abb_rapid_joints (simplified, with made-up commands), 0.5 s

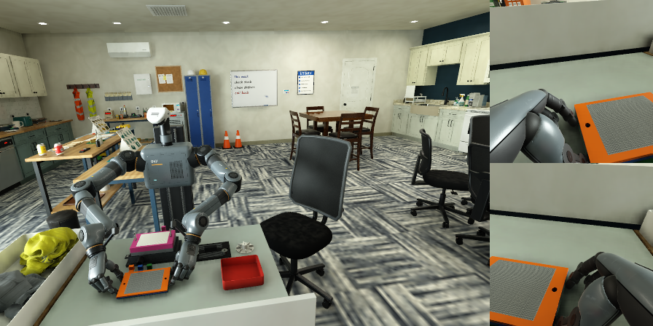R joints 60 48 -68 77 63 -35 68, 747 -130 814, 4 53 -85, 99 -14 -5, 27, tips 19 17 124, 26 77 125, 6 44 75, -13 40 67. L joints 59 42 -66 77 53 -38 74, 745 73 815, 4 -52 -86, -99 -13 3, 27, tips 19 -16 124, 26 -75 125, 6 -44 75, -13 -40 67. Torso joints 561. Base. Camera 1587 237 1491, -95 14 -28, 15 99 -4
T_ROB_R: MoveAbsJ [59.7,48.5,-67.5,77.4,62.9,-34.6,68.1], v10, fine, tool0;
T_ROB_R: g_MoveTo 26.8;
T_ROB_R: Set_thumb [18.8,16.9,123.5];
T_ROB_R: Set_index [26.2,76.6,125.1];
T_ROB_R: Set_middle [5.6,43.8,75.0];
T_ROB_R: Set_ring [-13.1,40.3,67.1];
T_ROB_L: MoveAbsJ [59.5,41.8,-65.8,76.7,53.3,-38.1,74.4], v10, fine, tool0;
T_ROB_L: g_MoveTo 26.6;
T_ROB_L: Set_thumb [18.6,-16.3,123.8];
T_ROB_L: Set_index [26.1,-75.1,124.5];
T_ROB_L: Set_middle [5.6,-43.8,75.1];
T_ROB_L: Set_ring [-13.1,-40.3,66.7];
Set_torso [560.8];
Set_base [0.0,0.0,0.0];

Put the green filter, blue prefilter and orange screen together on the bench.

T_ROB_R: MoveAbsJ [60.0,55.7,-67.0,84.9,65.9,-35.7,68.2], v80, fine, tool0;
T_ROB_R: g_MoveTo 28.1;
T_ROB_R: Set_thumb [17.8,16.2,124.3];
T_ROB_R: Set_index [26.1,76.4,125.0];
T_ROB_R: Set_middle [5.6,43.1,75.0];
T_ROB_R: Set_ring [-13.1,40.1,67.5];
T_ROB_L: MoveAbsJ [58.3,48.7,-63.3,85.1,55.0,-40.5,74.4], v80, fine, tool0;
T_ROB_L: g_MoveTo 26.9;
T_ROB_L: Set_thumb [17.2,-16.2,123.9];
T_ROB_L: Set_index [26.0,-75.9,125.5];
T_ROB_L: Set_middle [5.6,-43.8,75.4];
T_ROB_L: Set_ring [-13.1,-40.2,67.1];
